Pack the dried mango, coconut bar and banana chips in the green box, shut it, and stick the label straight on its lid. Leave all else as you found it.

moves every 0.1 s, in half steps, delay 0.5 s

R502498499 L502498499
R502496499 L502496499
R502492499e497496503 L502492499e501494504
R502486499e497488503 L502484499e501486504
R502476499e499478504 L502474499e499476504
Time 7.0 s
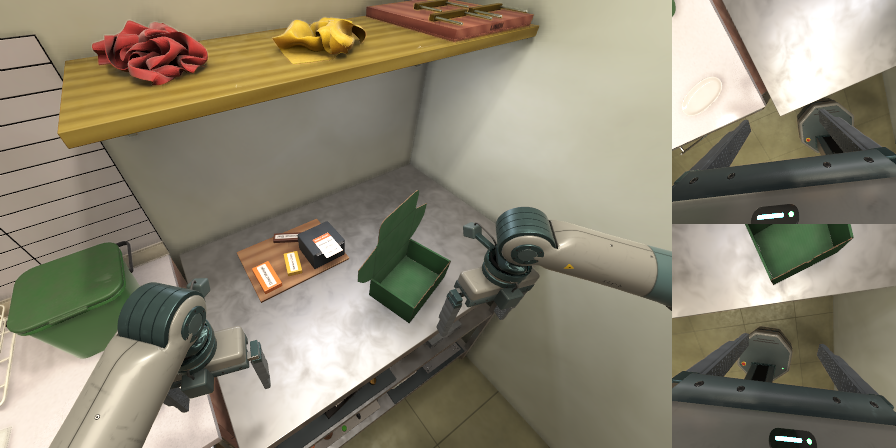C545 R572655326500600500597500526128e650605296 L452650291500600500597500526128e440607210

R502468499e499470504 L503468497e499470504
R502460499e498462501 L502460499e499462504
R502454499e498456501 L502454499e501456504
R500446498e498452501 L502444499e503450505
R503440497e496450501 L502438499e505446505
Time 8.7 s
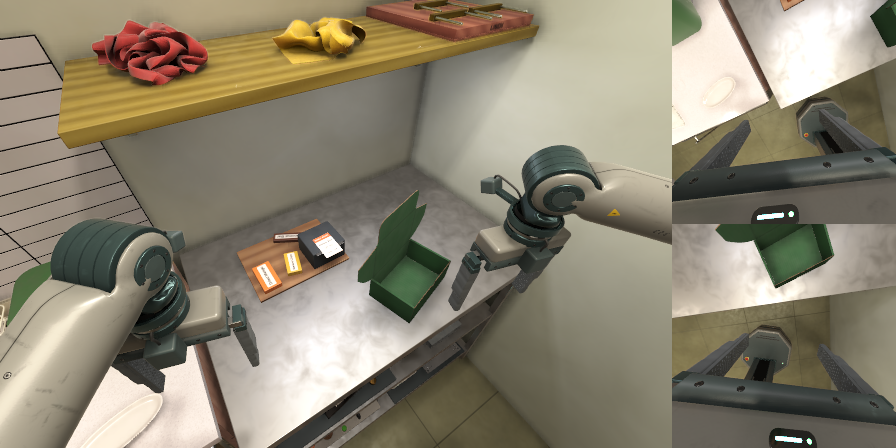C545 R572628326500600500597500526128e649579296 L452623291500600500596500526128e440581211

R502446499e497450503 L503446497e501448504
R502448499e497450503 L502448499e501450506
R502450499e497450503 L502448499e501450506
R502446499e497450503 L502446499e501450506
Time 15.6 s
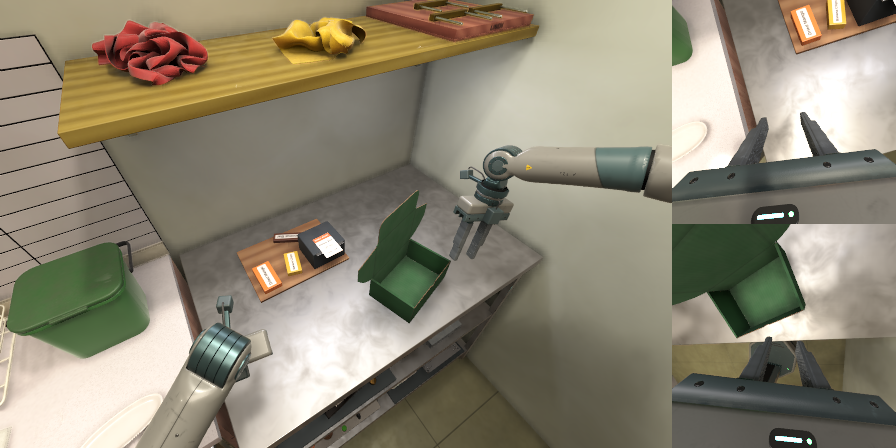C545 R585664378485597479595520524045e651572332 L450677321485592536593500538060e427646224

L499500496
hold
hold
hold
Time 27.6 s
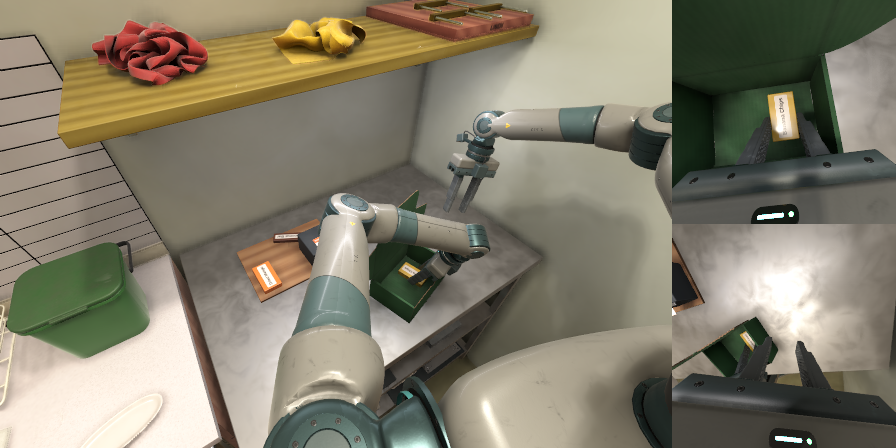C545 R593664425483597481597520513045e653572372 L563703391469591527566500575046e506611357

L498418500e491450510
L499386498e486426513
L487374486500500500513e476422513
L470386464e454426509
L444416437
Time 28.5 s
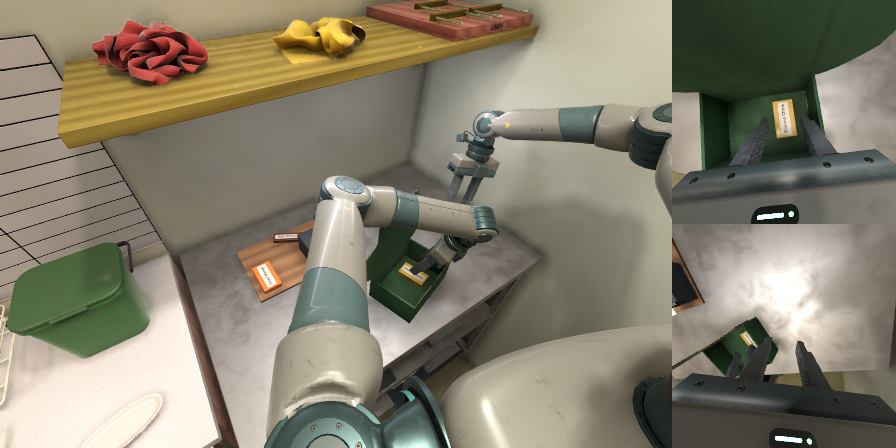C545 R593664425483597481597520513045e653572372 L563686391469591527566500575066e503600359

L399500384
L396500386
L394500387
L384500403496500501500e397504468
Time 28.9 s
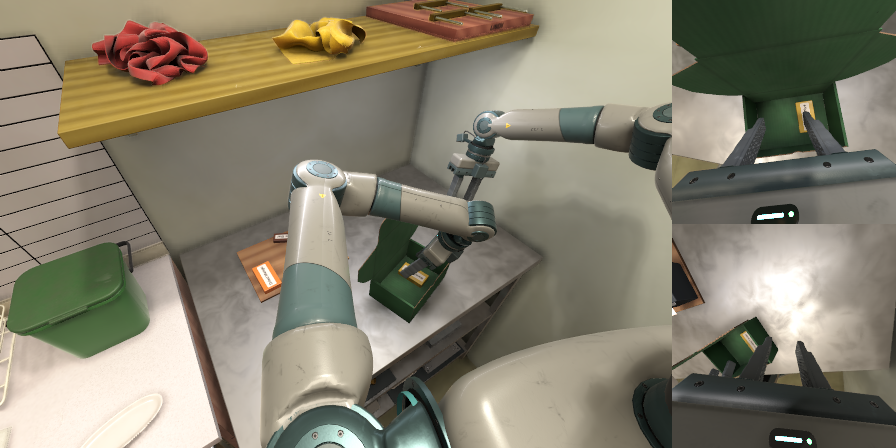C545 R593664425483597481597520513045e653572372 L551675378470591528566499575070e489593360

L374500428496504499500e375492455
L363502464494508499500e343478434
L361502505493512496500e329470410
L363502538493514496500e327464393
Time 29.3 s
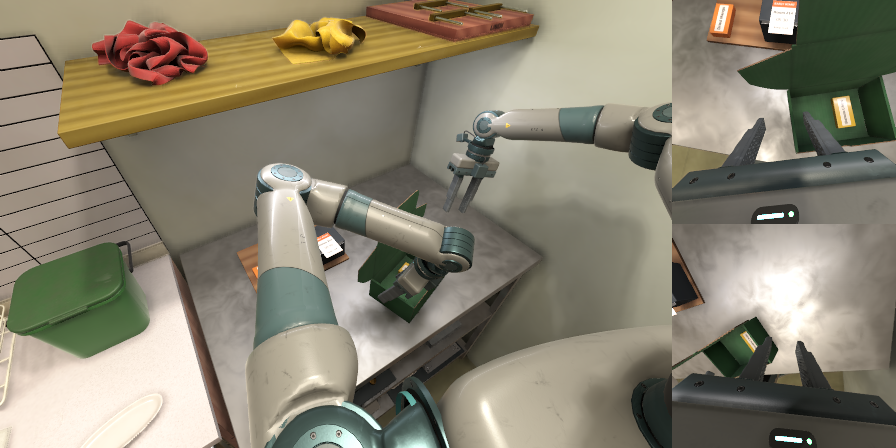C545 R593664425483597481597520513045e653572372 L534675358470591528566499575070e474593357

L366502558493516496500e339462384
L372506567495516495500e364464382
L375510574495514495500
L378520575495512497500
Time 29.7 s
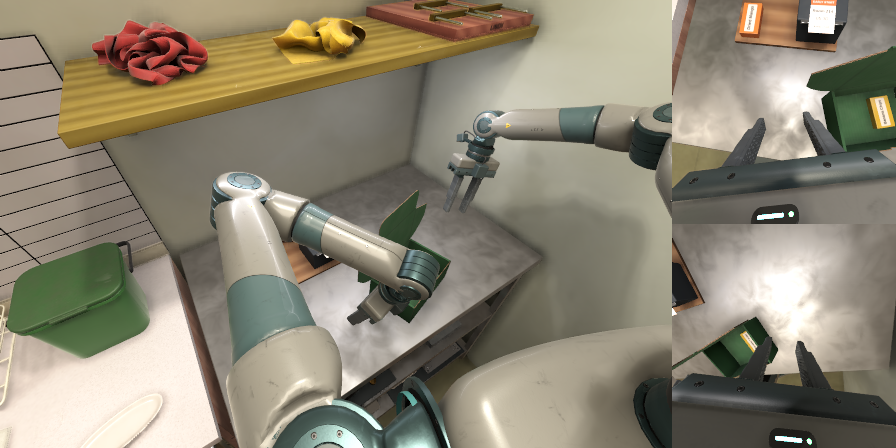C545 R593664425483597481597520513045e653572372 L513675345471592527568500573070e454592350

L381526580497512497500
L387534583497512497500
L388538586497510497500e468508455
L391542584499510498500e482508473
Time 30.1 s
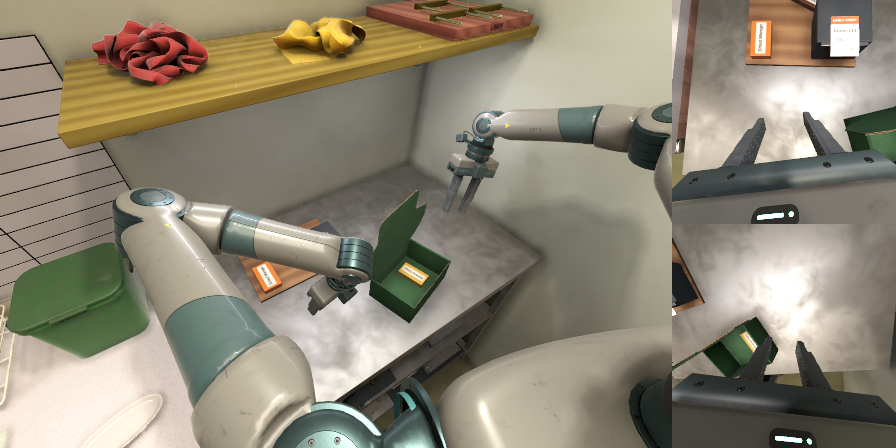C545 R592664425483597481597520513045e653572372 L489676354476594525575501566070e425586330

L393542585499510498500
L405538575499508498500
L423530561499506498500
L449518541500504500500
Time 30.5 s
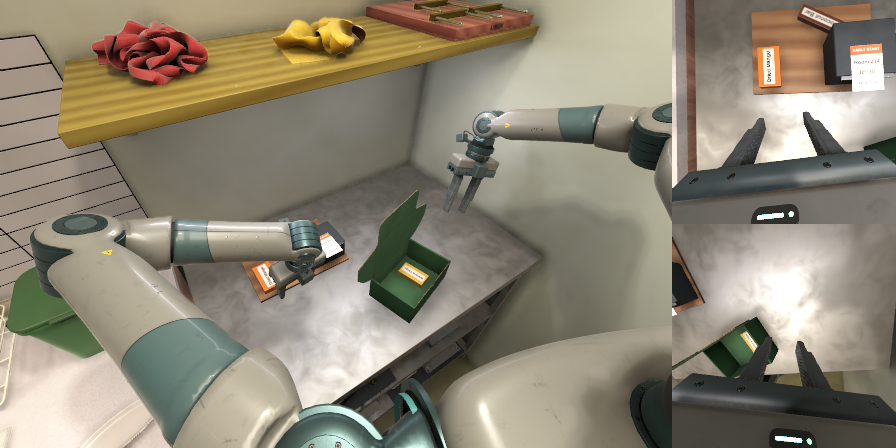C545 R592664425483597481597520513045e653572372 L468680368481595524579501561070e411585314

L476508521
L494500507
hold
hold
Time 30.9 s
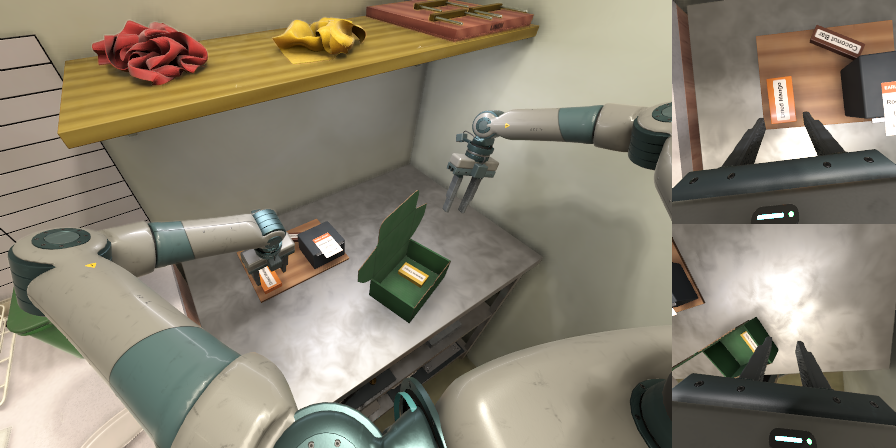C545 R592664425483597481597520513045e653572372 L449688383484596523583500556070e408586310

hold
hold
hold
L505498497
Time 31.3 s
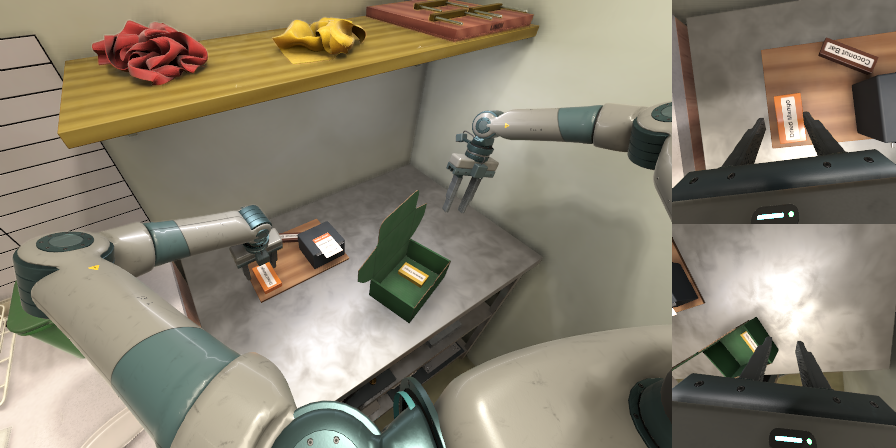C545 R592664425483597481597520513045e653572372 L442691388485596523584500555070e408588310

hold
hold
L502498499
hold
hold
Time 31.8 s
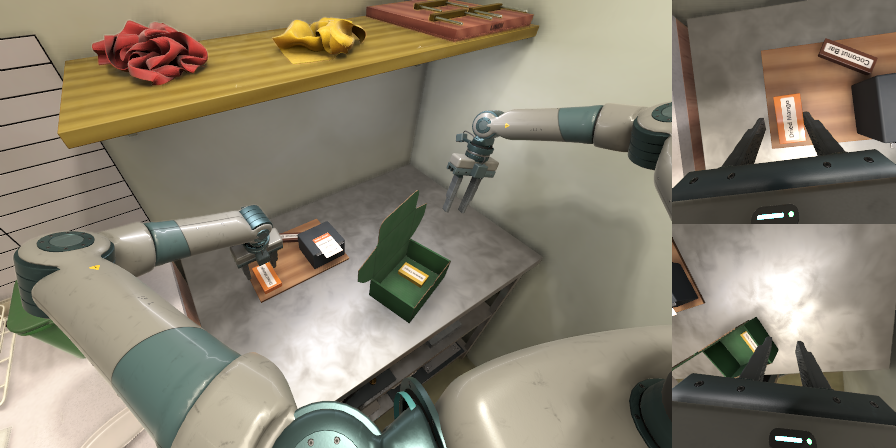C545 R592664425483597481597520513045e653572372 L442691389485596523584500555070e409588310

L508512502
L513528505
L515540508
L511542507e520520528
L506540501
L502536499
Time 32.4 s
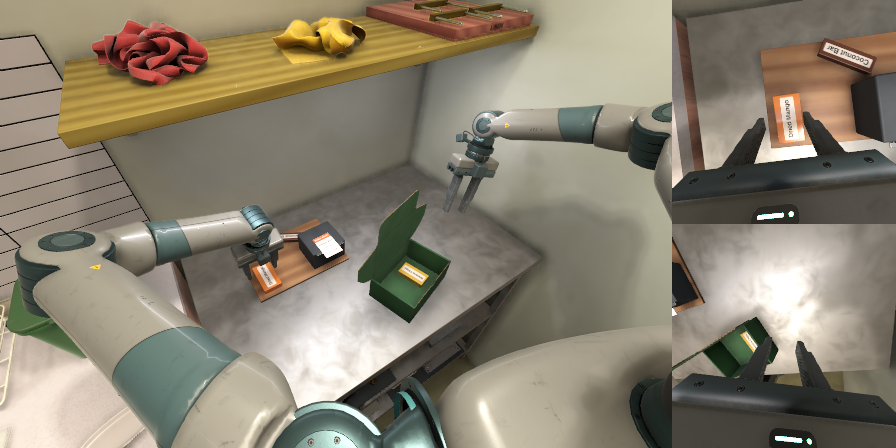C545 R592664425483597481597520513045e653572372 L442691389485596523584500555070e409588310

L501524496
hold
hold
hold
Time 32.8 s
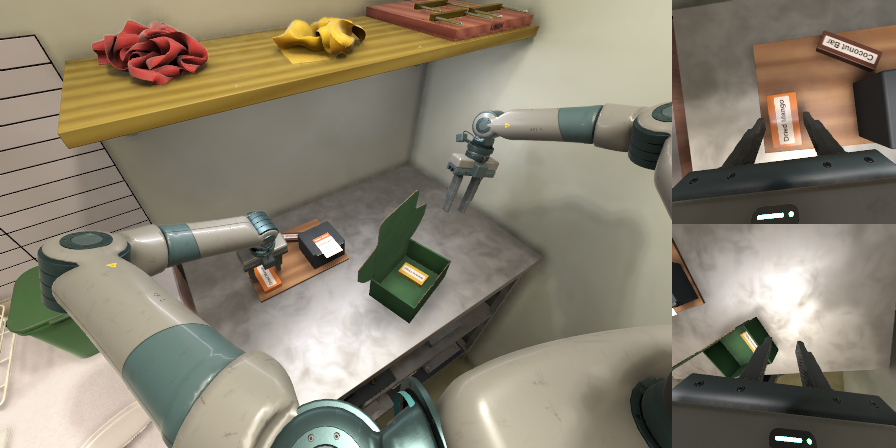C545 R592664425483597481597520513045e653572372 L444698390485596523584500555070e411591313

L500498498500502500497
hold
L500498498500500500497
L500498498500500500497
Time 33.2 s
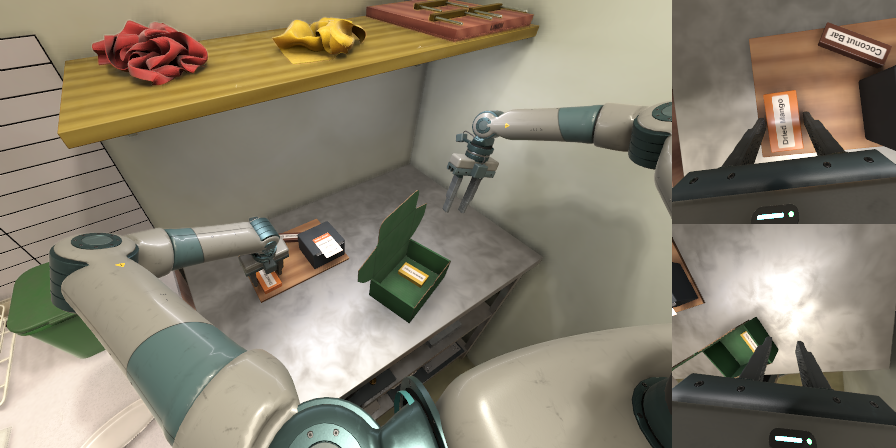C545 R592664425483597481597520513045e653572372 L445702390485596523584500555070e412593315

L500498498500500500497
L502498499500500500497
L500498498500500500497
L500498498500500500497
L500498498500500500497
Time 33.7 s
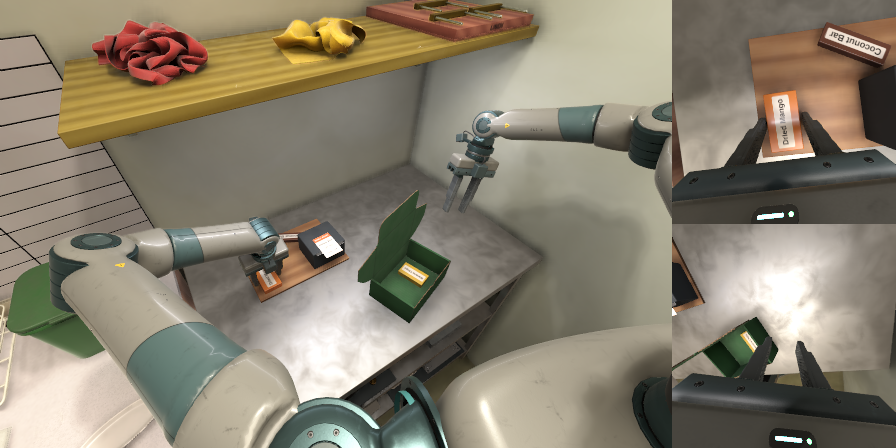C545 R592664425483597481597520513045e653572372 L444702390485596523584500554064e412593314

L500498498500500500497
hold
L502498499500500500497
L499482496
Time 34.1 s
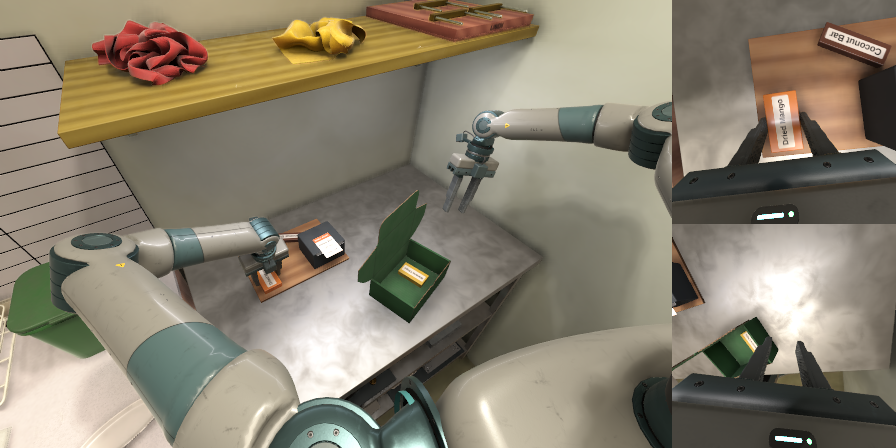C545 R592664425483597481597520513045e653572372 L444702390485596523584500554058e412593315

L496458493
L502434482502498500500
L525422467502496500500
L555432444500494500500e492466492
L586450427500492500500e504476507
L608470413498490500500
